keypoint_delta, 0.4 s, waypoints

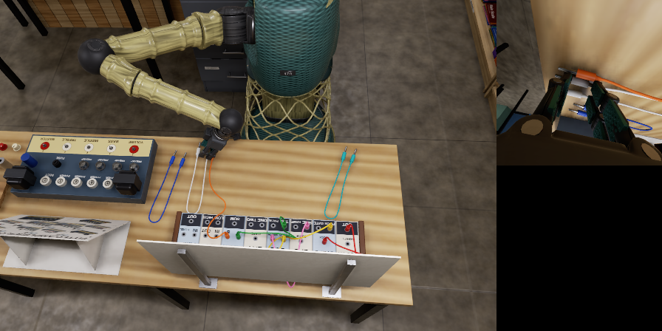R -249 1286 747, -48 88 5, -12 -1 -99, 37. Base. Camera 2160, -6 88 46, 100 7 0

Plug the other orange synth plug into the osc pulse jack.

R528499497500501504499501495 B500500500
